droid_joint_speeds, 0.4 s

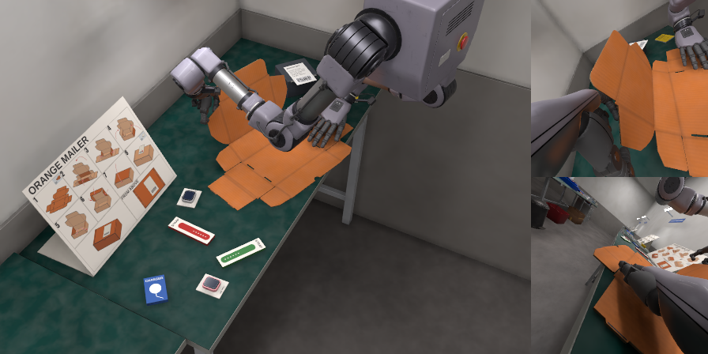R joints -10 0 92 51 -86 -99, 285 -113 744, 1 25 -97, -5 97 24, 30, tips 55 104 74, 30 143 97, 5 154 101, -20 145 97, -44 122 86. L joints 23 4 89 32 -100 -52, 524 221 930, -13 8 -99, -47 87 13, 28, tips 16 -16 108, 23 -74 109, 5 -44 74, -11 -40 66, -27 -38 60. Torso joints 551. Base. Camera -524 1213 2112, 45 -54 -71, -77 -64 0

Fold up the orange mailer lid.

[0.00, 0.00, 0.00, 0.00, 0.00, 0.00, 0.84, 0.000, 0.000, 0.000, 0.000, 0.000, 0.000, 0.000, 0.000, 0.000, 0.000, 0.000, 0.000, 0.000, 0.000, 0.000, 0.26, 0.15, -0.82, 0.60, 0.07, -0.70, 0.69, 0.000, 0.000, 0.000, -0.001, -0.007, -0.002, 0.000, 0.000, 0.000, 0.000, 0.000, 0.000, 0.000, 0.000, 0.000, 0.000, 0.000, 0.000, 0.000]
